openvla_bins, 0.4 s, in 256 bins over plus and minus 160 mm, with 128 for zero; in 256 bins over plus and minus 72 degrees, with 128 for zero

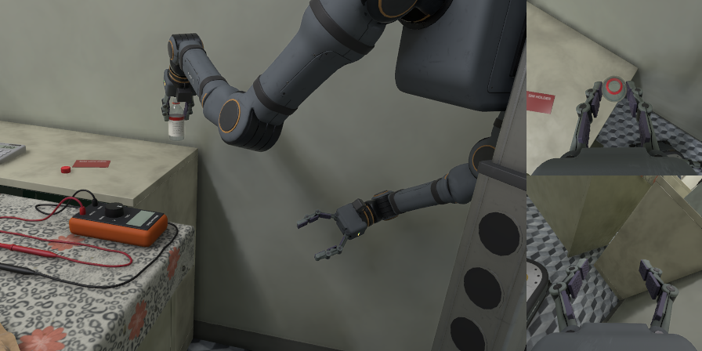R 117 162 1070, -91 37 -20, -42 -76 50, 85. L -232 -166 1132, -26 51 82, 93 -10 35, 40. Camera 1102, 8 -93 -35

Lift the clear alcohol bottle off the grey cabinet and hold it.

108 125 147 105 143 134 204 179 174 111 131 135 126 82
